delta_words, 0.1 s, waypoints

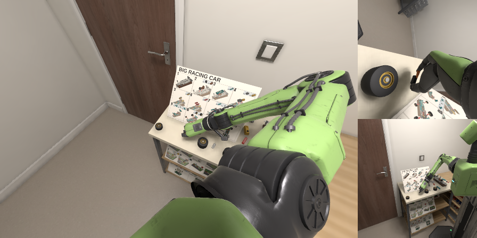R 52 600 376, -19 86 47, -94 -2 -34, 24, tips 15 21 124, 15 75 125, 6 45 63, -10 43 56. Base. Head -38 52. Camera 644, 0 79 61, 100 0 0

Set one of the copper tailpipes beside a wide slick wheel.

R down 20 tipaway 0 close 15t502521495i502479495m500499501r500499500 B500500500 E502500
